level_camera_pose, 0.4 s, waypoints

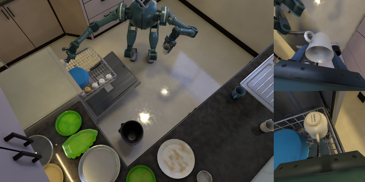R -702 1489 1042, -55 75 -37, -56 0 83, 8. L 278 1363 1101, -30 94 -17, 47 0 -88, 76. Base. Camera 2158, 0 90 43, 100 0 0
R324872511445575463444500583008 L570841525470594483547500412076 B500500500

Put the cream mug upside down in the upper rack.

R322885509445574462444501583000 L570841525470594483547500412066
